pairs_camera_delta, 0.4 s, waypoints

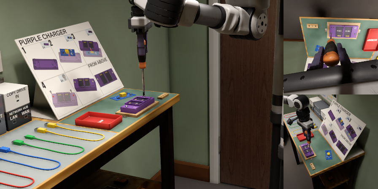R 4 -152 1635, 4 95 30, -24 30 -92, 33. Camera 518, -5 -96 -29

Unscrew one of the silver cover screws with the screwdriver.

position x=-2 y=+2 z=+5 rotation rx=-2.8 ry=-53.3 rz=-16.7 grip=-10
